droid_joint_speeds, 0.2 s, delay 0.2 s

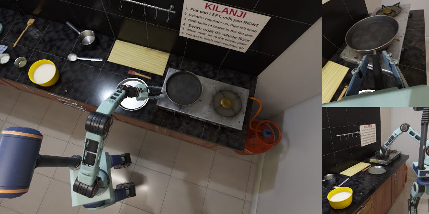R joints -58 47 7 93 -89 49 -51, 504 487 978, 81 3 -58, 4 -100 -1, 50. Torso joints 394. Base. Camera 416 13 2244, 6 28 -96, 98 -20 0

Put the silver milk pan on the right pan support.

[0.06, -0.32, 0.13, -0.06, 0.41, 0.12, -0.44, 0.76, 0.000, 0.000, 0.000, 0.00]
